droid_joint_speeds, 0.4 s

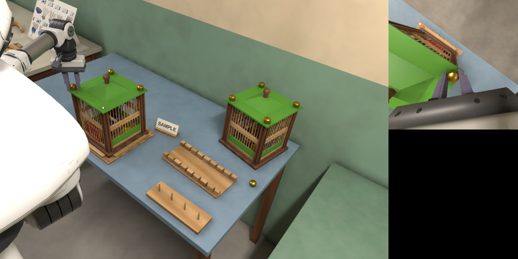R joints -84 97 90 59 84 93 158, 626 535 248, 1 1 -100, -73 68 0, 25. Torso joints 676. Base. Camera 100 -441 889, 63 46 -63, 63 -77 7

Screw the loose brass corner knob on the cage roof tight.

[0.00, 0.01, 0.01, 0.00, -0.01, -0.01, -0.43, 0.64, 0.000, 0.000, 0.000, 0.000]
